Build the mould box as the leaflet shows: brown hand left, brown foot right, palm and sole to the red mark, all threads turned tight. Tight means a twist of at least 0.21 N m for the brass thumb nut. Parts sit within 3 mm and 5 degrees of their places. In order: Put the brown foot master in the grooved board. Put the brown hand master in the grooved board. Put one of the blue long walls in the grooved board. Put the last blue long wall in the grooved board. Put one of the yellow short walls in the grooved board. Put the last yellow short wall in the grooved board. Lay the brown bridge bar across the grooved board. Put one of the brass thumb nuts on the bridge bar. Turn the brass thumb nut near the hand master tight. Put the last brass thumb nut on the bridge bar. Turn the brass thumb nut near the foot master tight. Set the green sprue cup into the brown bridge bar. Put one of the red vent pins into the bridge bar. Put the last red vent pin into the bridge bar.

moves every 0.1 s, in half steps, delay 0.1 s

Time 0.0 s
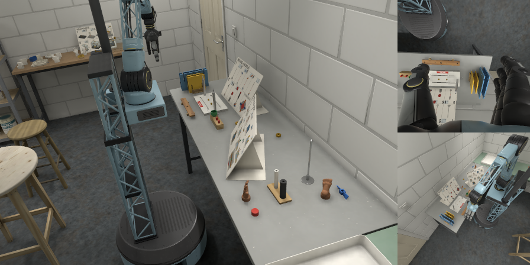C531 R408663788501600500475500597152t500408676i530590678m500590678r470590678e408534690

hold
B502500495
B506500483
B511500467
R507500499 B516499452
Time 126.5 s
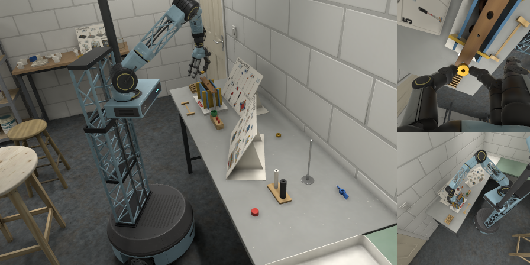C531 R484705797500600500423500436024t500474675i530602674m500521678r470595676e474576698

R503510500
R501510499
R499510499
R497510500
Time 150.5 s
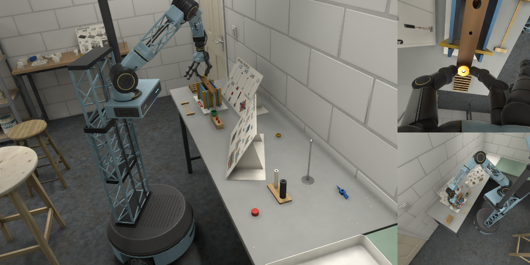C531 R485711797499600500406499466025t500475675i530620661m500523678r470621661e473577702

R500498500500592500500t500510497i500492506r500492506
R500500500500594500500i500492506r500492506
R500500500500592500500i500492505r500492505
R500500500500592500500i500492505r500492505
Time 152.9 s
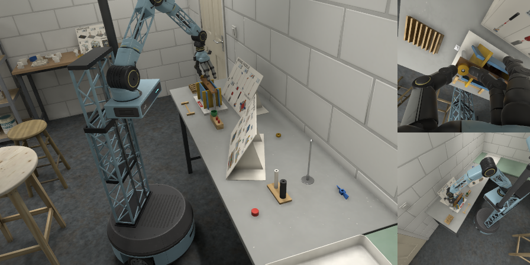C531 R485711797499600499558500419024t500474675i530595676m500521677r470595676e424565737

R501502499497596500500
R500502500500596500500t500510497m500486495
R501502499500584500500t500504499m500494498
R501502499499568499500t500499500m500499500
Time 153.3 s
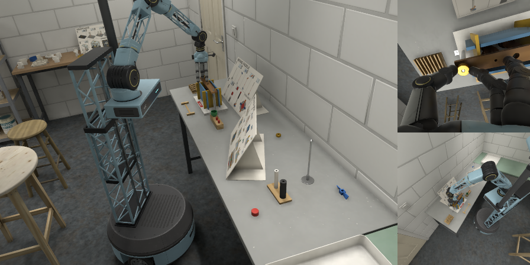C531 R485711797499600500489500401024t500474675i530595676m500521677r470595676e416567743

R500502500499542499500m500501500
R500500500500516500500t500499500
Rt500499500m500501500
Rt500498500m500501500
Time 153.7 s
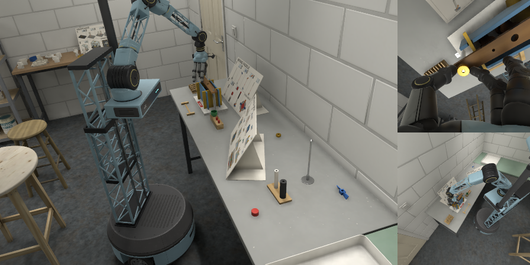C531 R485711797499600500463500407027t500473675i530595676m500523678r470595676e413568746

Rt500495500m500504500
R499500499500494500500t500496500
R499500499500462500500t500498500i500507497m500504500r500507497
R500498500500424500500i500518490r500517491
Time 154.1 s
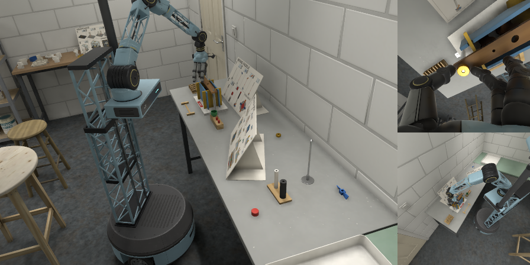C531 R485712797499600500469499405035t500469676i530595676m500527678r470595676e413568745

R501494499500404500500i500520488m500502500r500518489
R501494499501400499500i500518488r500515490
R499496499501400499500i500513491r500513490
R497498500500400500500t500499500i500509493r500511491
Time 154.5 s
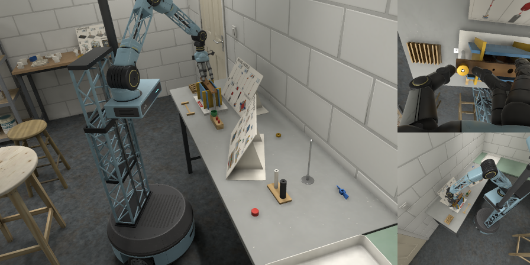C531 R485711797500600499539499408037t500469676i530617663m500529678r470615665e420566740

R500498500500400500500i500505495
R500500500500402500500i500502498r500504496
R499500499501402501500r500502498
R499498499501400501500i500503497
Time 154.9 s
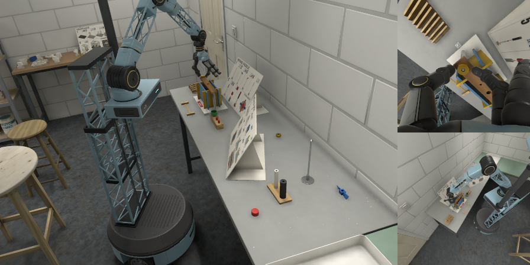C531 R485711797501600499592499461038t500468676i530620661m500529678r470623658e427564734

R501498499500400500500i500505496
R500498500500402500500e530498476
R500500500500402500500
R499500499501402501500
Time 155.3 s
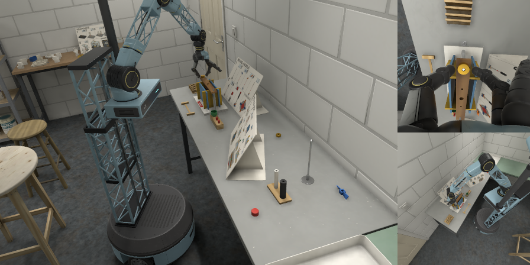C531 R485711797501600499593499536038t500468676i530622659m500529678r470624657e435563728

R500498497501402501500
R500498497500400500500
R499500499500402500500
R500500500500404500500
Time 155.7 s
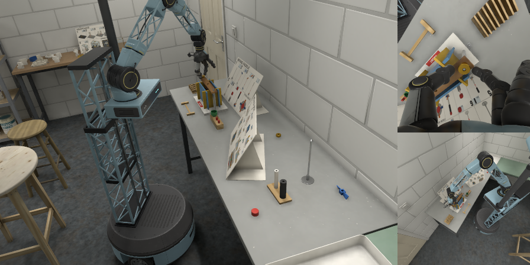C531 R485711797501600500542500591038t500468676i530623658m500529678r470624657e443563722

R501500499501406501500
R500500500501406501500
R499500499500406500500
R499498499500406500500
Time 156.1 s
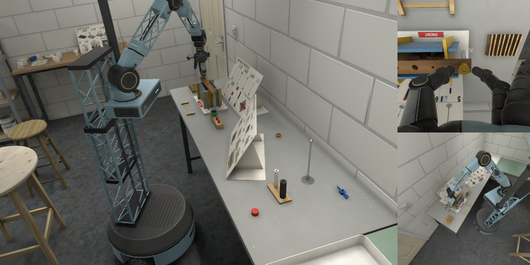C531 R485711797501600501471500596038t500468676i530623658m500529678r470624657e452565715

R501498499501406499500
R501500499501406499500
R500500500500406500500
R500500500500406500500
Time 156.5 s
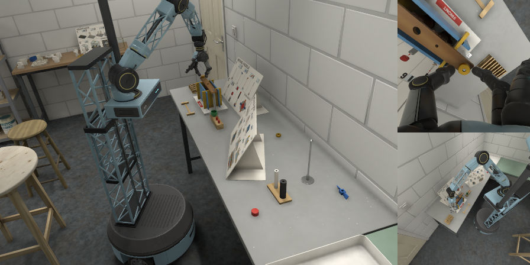C531 R485710797501600501415500552038t500468676i530623658m500529678r470624657e461568709

R501500499501408501500
R500500500501410501500
R499502499500410500500
R500502500500410500500i500501498
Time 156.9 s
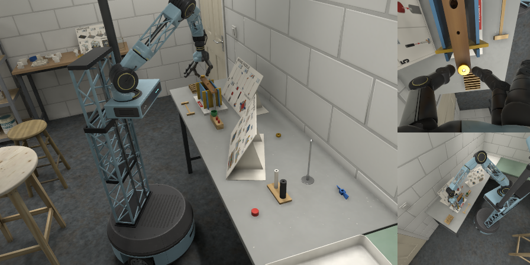C531 R485711797499600501401499484038t500468676i530623658m500529678r470624657e469574703

R500502500500420500500t500504500m500496500
R501502499501434499500t500507500m500493500
R499502501501458499500t500510500m500496500
Rt500504500m500495500
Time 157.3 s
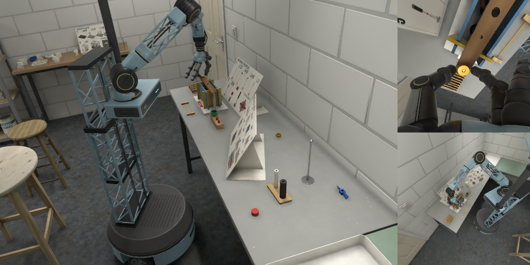C531 R485711797499600500425500434029t500472676i530620661m500525678r470624657e476580700

Rm500495500
R499500499t500502499i500505496m500494499r500499501
Rt500507498i500501499m500489496r500496503
Rt500512496i500497503m500484494r500493506
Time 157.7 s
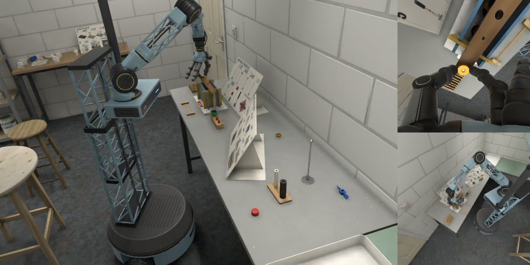C531 R485711797499600500427500432025t500474676i530620661m500523678r470624657e476580699

R500500500500512500500i500493506r500492506
R500500500500546500500t500512496i500493506m500483494r500492506
R499500499499578501500i500493505r500492506
R500500500499590501500i500495504r500492505
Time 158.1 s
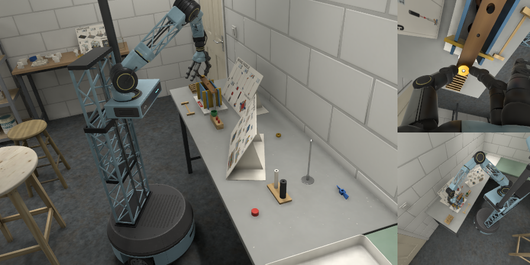C531 R485711797499600500413500451023t500476675i530612667m500522678r470615664e475579700

R500500500500592500500i500495503r500492505
R500500500500592500500i500497502r500492505
R500500500500590500500r500493504
R500500500500590500500r500493504
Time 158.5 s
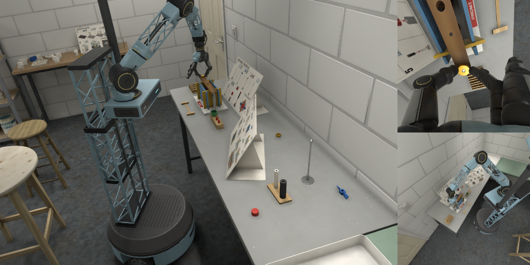C531 R485711797500600501402499519023t500476675i530604673m500522678r470605671e467573705

R500502500500594500500r500493504
R501502499499596501500
R501502499499594501500r500494503
R501500499500594500500
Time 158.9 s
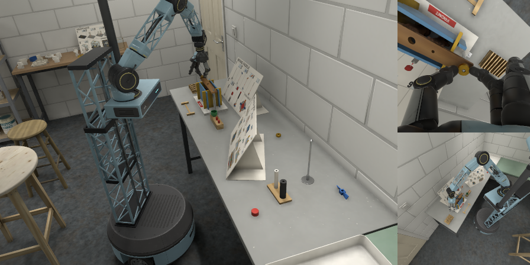C531 R485711797500600501438499579023t500476675i530605672m500522678r470598675e459568711

R501502499500596500500
R501502499500596500500
R501502499497596500500
R501502499497596500500
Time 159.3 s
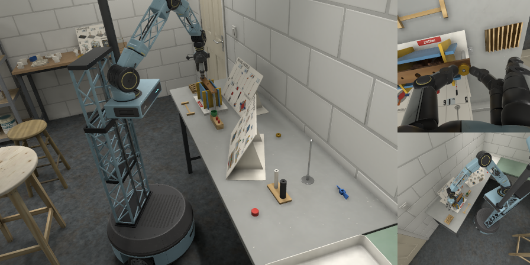C531 R485711797501600501507499600023t500476675i530605672m500522678r470594676e450565717

R501502499500596500500
R503502497500598500500
R501502496500598500500
R501502496497600500500
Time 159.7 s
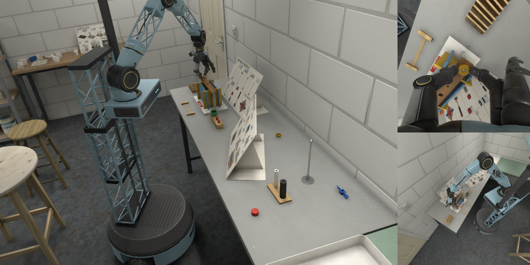C531 R485711797501600500573499568023t500476675i530605672m500522678r470594676e442563723

R501502496499600501500
R501504496500600500500
R501502496499594499500
R500502497497578500500
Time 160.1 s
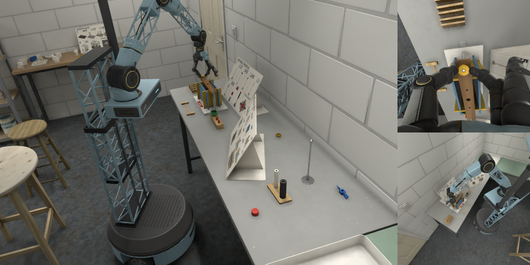C531 R485711797500600500600500499023t500476675i530605672m500522678r470594676e434563729

R500504497500566500500
R501502496500566500500
R499502496497568500500t500507498i500502499m500489496
R500504497497564500500t500502499i500501500m500498499
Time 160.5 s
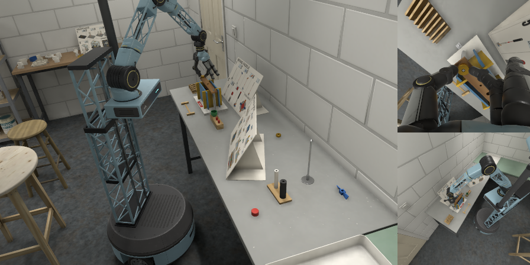C531 R485711797500600499585500448023t500476675i530605672m500522678r470594676e428564734

R500504497500552500500t500500499m500501500
R500502497500528500500t500500499m500501500
Rt500500499m500501500
Rt500499500m500501500
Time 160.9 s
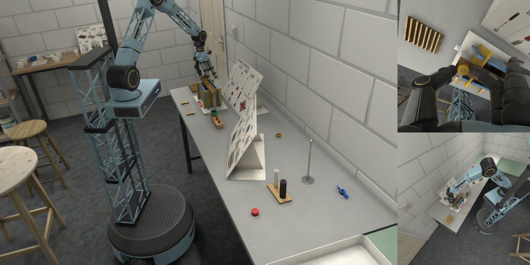C531 R485711797500600499565500424027t500473675i530605673m500524678r470594676e424565737

Rt500497500i500502499m500504500r500502499
Rt500495501i500509494m500505500r500514493
R499502499499500499500t500494501i500507495r500520489
R499504499499500496500t500496501i500512491r500520488
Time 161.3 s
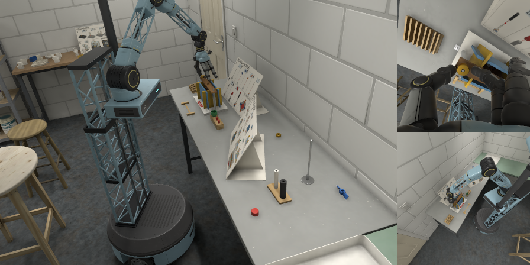C531 R485711797500600499566499424034t500470675i530609670m500528678r470602673e424565737

R497504500497498494500t500499500i500508494r500516489
R497504500i500510492r500511491
R499506499i500508493m500501500
R499508499r500503497
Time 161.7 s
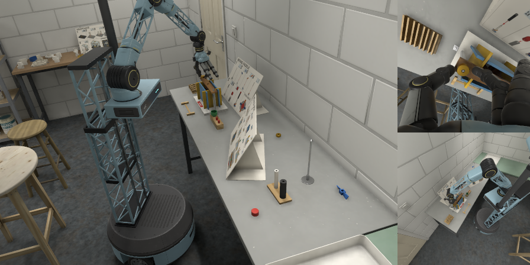C531 R485712797503600497566496425038t500468676i530620661m500529678r470621660e422565739

R500498500i500505496r500503497
Rr500503497
Rm500501501r500503497
R499500499r500503497
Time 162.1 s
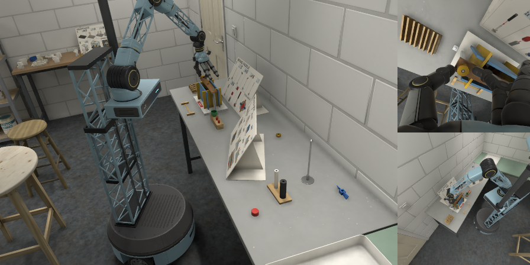C531 R485712797503600497566496425038t500468676i530624658m500530678r470619662e422565739

Rr500506494
hold
R500500500t500503500m500497500
R500498500501502501500t500505500m500495500
R500496500m500494500
Rt500505500m500495500
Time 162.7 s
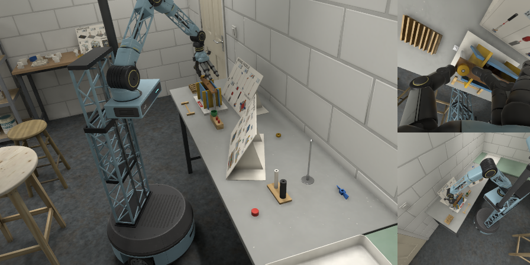C531 R485712797502600498566497425034t500470676i530625657m500528678r470619662e422565738

Rt500505500m500495500
R500500500t500499500m500495500
Rt500503499i500499501m500495498
Rt500511496i500496504m500483493r500503498
Rt500519493i500493506m500474488r500499501
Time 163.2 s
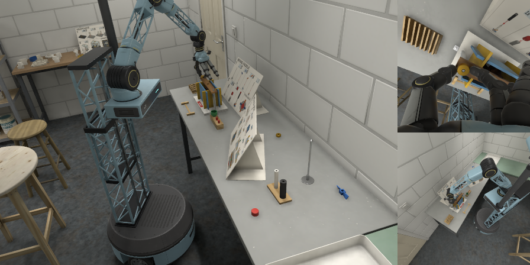C531 R485712797502600498565497424027t500473676i530625657m500523679r470619662e422565738

Rt500520492i500492507m500471487r500495504
Rt500520492i500490508m500471487r500492506
Ri500493505r500492506
Rt500519493i500494504r500494505
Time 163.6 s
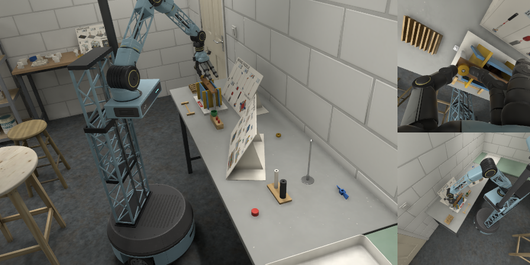C531 R485712797502600498566497425024t500475675i530615665m500522677r470615665e422565738

Ri500496503r500493504
Ri500495503r500497502
R500496500
Ri500498501r500503498
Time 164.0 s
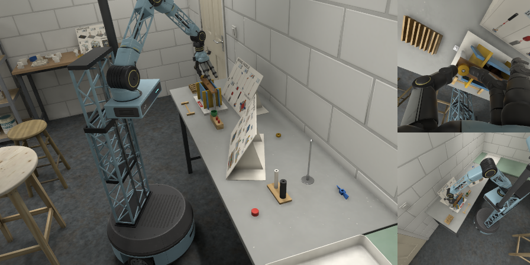C531 R485712797502600498566497425024t500475675i530609670m500522677r470605672e422565738

Ri500497502
hold
hold
R500496500500510500500i500499500
R500496500500520500500
